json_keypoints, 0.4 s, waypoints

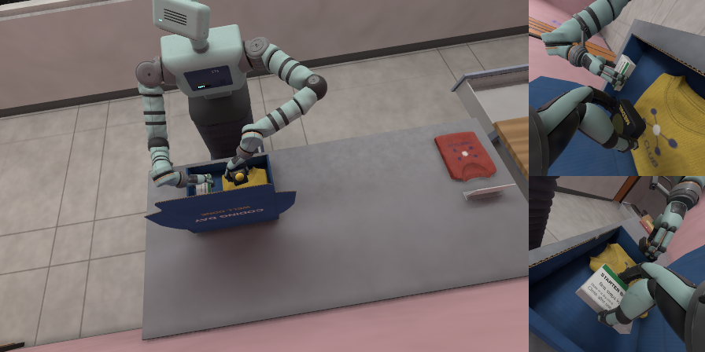R 528 -108 897, 0 0 -100, -1 100 0, 60, tips 13 6 105, 18 79 106, 4 79 105. L 536 55 947, 37 7 -93, -18 98 0, 55, tips 13 -3 105, 18 -70 105, 4 -71 105. Base. Camera 970 146 1889, -40 1 -92, 17 98 -6
{"right": {"points": [527.8, -108.0, 1016.8, 527.8, -147.8, 896.7, 527.3, -67.8, 896.8], "thumb": [12.9, 6.5, 104.5], "index": [17.9, 79.0, 105.9], "middle": [3.6, 79.0, 105.5]}, "left": {"points": [492.2, 46.9, 1058.3, 529.3, 91.8, 946.9, 542.8, 17.9, 946.9], "thumb": [12.6, -2.9, 104.6], "index": [17.7, -70.1, 105.2], "middle": [3.7, -71.1, 105.3]}, "base": [0.0, 0.0, 0.000]}

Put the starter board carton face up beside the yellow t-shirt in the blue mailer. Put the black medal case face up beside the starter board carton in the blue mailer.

{"right": {"points": [527.7, -108.4, 978.9, 527.6, -140.9, 858.8, 527.3, -75.5, 858.9], "thumb": [13.6, 23.6, 103.1], "index": [17.7, 68.5, 106.6], "middle": [4.3, 71.8, 104.5]}, "left": {"points": [492.0, 46.9, 1058.5, 530.4, 84.7, 947.1, 541.4, 25.1, 947.1], "thumb": [13.5, -19.9, 103.8], "index": [17.4, -59.2, 104.3], "middle": [3.7, -65.9, 104.9]}, "base": [0.0, 0.2, 0.000]}
